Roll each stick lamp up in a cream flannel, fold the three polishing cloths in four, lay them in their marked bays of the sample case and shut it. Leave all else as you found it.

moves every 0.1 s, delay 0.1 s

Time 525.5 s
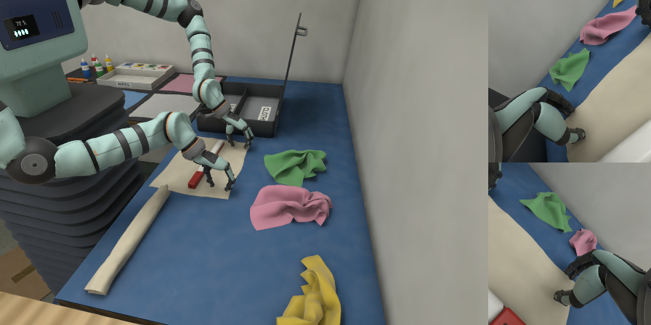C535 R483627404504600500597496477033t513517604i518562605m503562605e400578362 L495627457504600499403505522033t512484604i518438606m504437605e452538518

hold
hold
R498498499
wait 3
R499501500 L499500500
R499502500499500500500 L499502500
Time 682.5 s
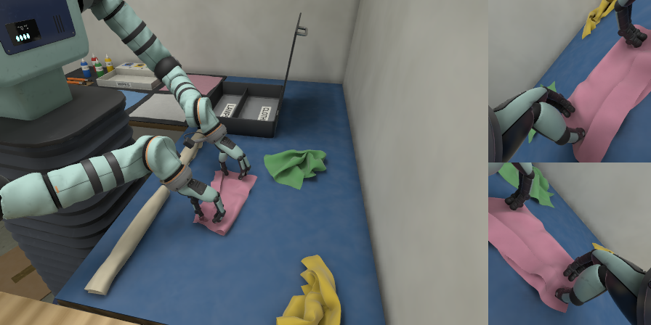C535 R478628376502600500598498479024t513521604i518557605m504558605e396577335 L492629418501600499405501531031t513483604i518439605m504439605e435575491

R500500500t500498500i500503500m500502500
L501499500
R501498500t500497500m500503500 L503499500
R502499499t500495500i500503500m500503500 L503499499
R502500499t500496500 L502499499
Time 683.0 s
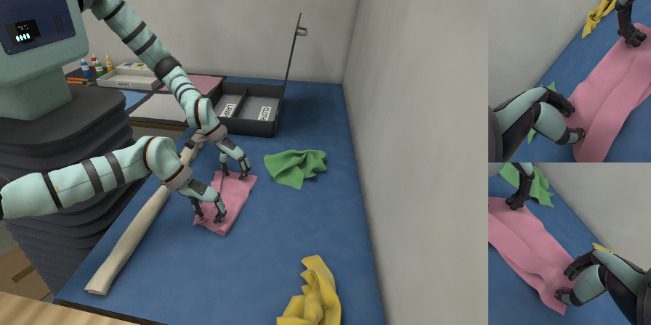C535 R479628376502600500598498479028t512520604i518560605m504560605e396577335 L493629418501600499405501531031t513483604i518439605m504439605e435575491

R501499500t500496500i500504500m500504500 L502499499
R501498500i500502500m500502500 L502499500
R501499499t500496500i500504500m500504500 L502499500
R502500500t500498500i500502500m500502500 L503500499
R502500500t500495500i500505500m500505500 L503500499t500499500
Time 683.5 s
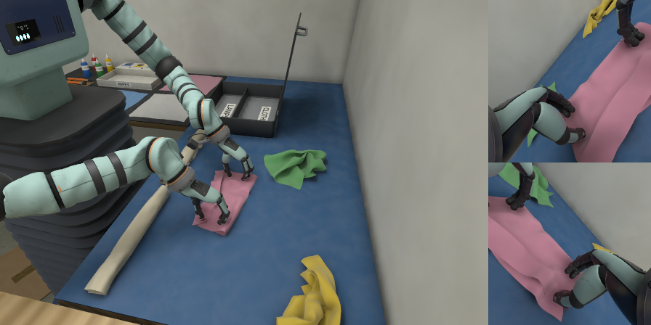C535 R480629376502600500598498479037t512515604i518564605m504564605e397577335 L494629417501600499405501531031t513483604i518439605m504439605e436575490

R502500499t500498500i500502500m500502500 L503500499
R502500499t501493500i500505500m500505500 L503500499
R502500500t501496500i500502500m500502500 L503500499
R502500500t501492500i500506500m500506500 L503500499t500497500
R501500499t501495500i500502500m500502500 L503500499
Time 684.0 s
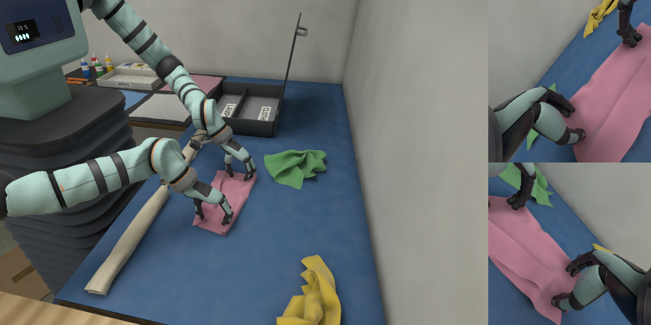C535 R481629375502600500598498479047t512509604i518569605m504569605e398576336 L496629417501600499405501531032t513484604i518439605m504440605e437574489

R501500499t501491500i500506500m500506500 L503500500
R501500499t501492499 L503500500t500496500
R501500500t501492499m500505500
Rm500504500 Lm499499501
Rt500497500m500504500
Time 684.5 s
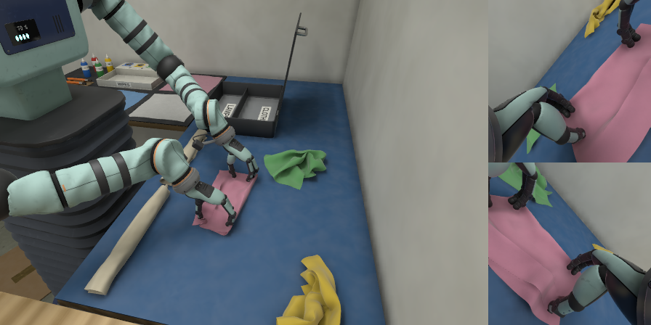C535 R482629375502600500598498479062t513501604i518575605m504574605e399576336 L498629416501600499405501531031t513483605i518439605m504440605e438574488

Rt500499500m500502500
R499499500t500502501i500499500m500499500
Rt500508501i500496500m500497500
Rt500513501i500493500m500495500 Lm500499500
Rt500514500i500493500 Lt500497499m501499500
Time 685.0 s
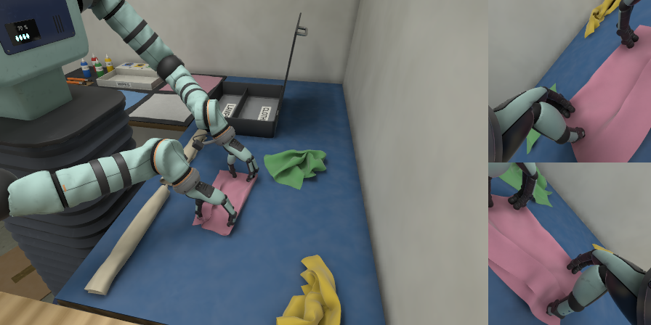C535 R482629375502600500598498479063t513500604i518575605m504576605e399576336 L498629416501600499405501531030t512482605i518439605m503440605e438574488

Ri500494500m500496500
Rm500496500 Lt500498499
Rt500504500i500497500m500495500
Rt500503500
Rt500502500m500497500 Lt500501500
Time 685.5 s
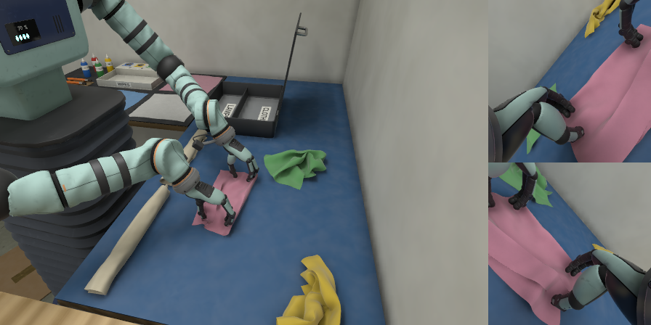C535 R482629375502600500598498479045t513511604i518567605m504570605e399576336 L498629416501600499405501531028t513480604i518439605m504440605e438574488

Rm500498500 Lm500499501
hold
Lt500501501
Rt500501500m500499500
L499499500t500502501m500498501
R499496500t500499500i500503500m500502500 L499496500m500497501
R499492500m500503500 L500493500t500504500i500499500
R499489499t500492500i500510500m500509500 L500490500t500502500m500499500
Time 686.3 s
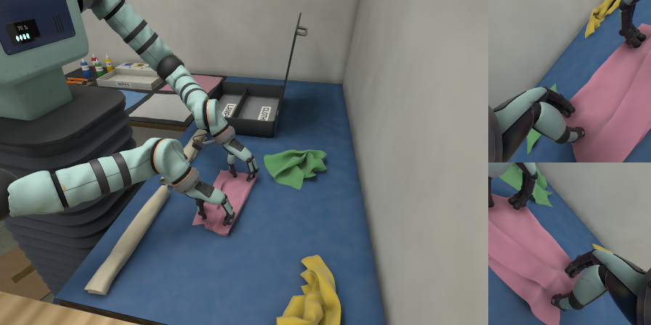C535 R482629375502600500598498479043t513511605i518566605m504566605e399576336 L498629416501600499405501531030t513481605i518439605m504439606e438574488

R499487499t500498500i500503500m500503500 L499488500m500500499
R499488499t500493500i500507500m500507500 L498489500
R499489500t500497500i500502500m500502500 L499492501
R498490499t500496500i500504500m500504500 L499494500500501500500
R498491497500499500500t500499500i500501500m500501500 L499495500500502500500
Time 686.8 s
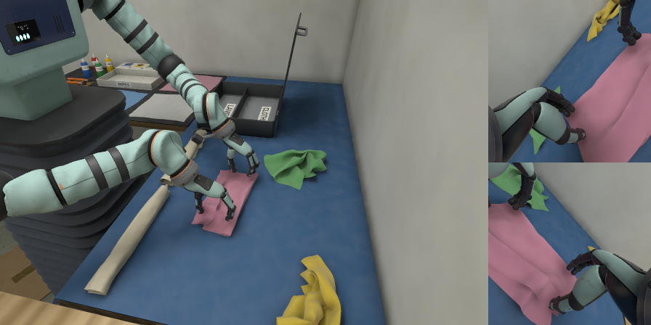C535 R482623375502600500598498479057t513504605i518574605m504574605e399576335 L498624416501600499405501531033t512484605i518438605m504438605e439573489

R498492496 L499495501500504500500
R497492495500499500500 L499495502500506499500i500499500
R496492494500498500500t500505500i500497500m500498500 L499496502500507499500
R496492493500497500500t500502500i500498500 L499496502500509500500
R495493492500497500500t500503500 L499496502500511500500
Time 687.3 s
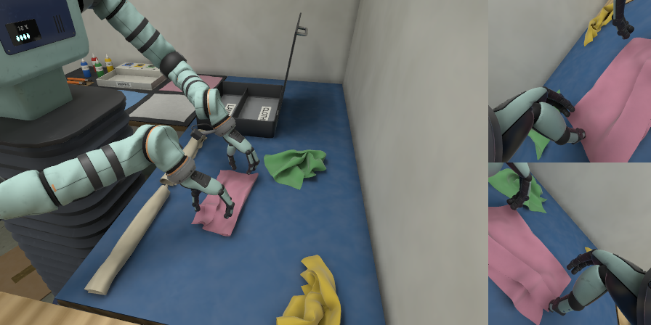C535 R481619372502600500598498481059t513504605i518575605m504575605e397575332 L498622417502600499408502540033t512484605i518438605m504438605e440572492

R494493491500497500500t500507500i500495500m500496500 L499497502500512500500
R494493490500496500500t500502500i500499500m500499500 L499497503499512500500
R494493490500496500500t500506500i500496500m500497500e497492485 L499496504499514500500t500501500
R494493488500496500500t500498500i500501500m500499500 L499496504500515500500
R493493488500496500500t500499500i499500500 L499496503500516500500
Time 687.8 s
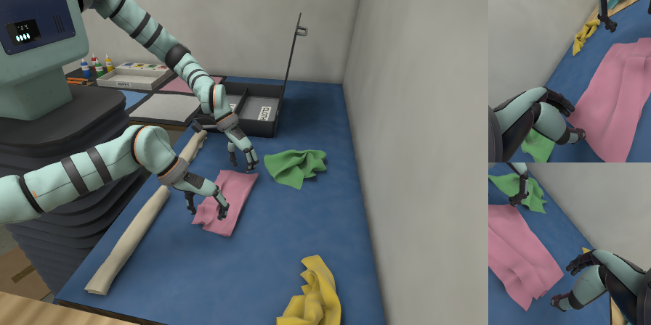C535 R479616367502600500599498488049t513510605i518571605m504572605e395572325 L498621418502600499420502560034t512484605i518437605m504438605e444567498

R492494487500496501500 L499497503499517500500
R493493487500495501500 L499497504499517501500
R493493487500495500500t500505500i500497500m500498500 L499497504500517501500
R492494487500495500500t500501500i501498500 L498497504500517500500m500499500
R492494487500495500500t500503500 L498497505499517500500
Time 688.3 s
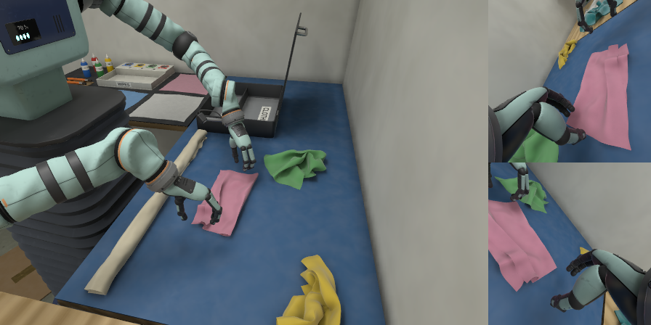C535 R475613360502600500600498496049t513509605i517571605m504571605e391568316 L498620420501600498443503582034t512484605i518437605m504438605e450558502

R493494487500495500500t500507499i500495499m500497499 L499497504499518500500
R493494487500495500500t500501500i500499500m500499500 L499497504500518500500
R493495488500496500500t500505500i500496500m500497500 L499497504500517500500
R493495488500496500500t500497500i500500501m500499500 L499497504500517500500
R492495488500495500500t500499500i500499500m500498500 L499497503500516500500
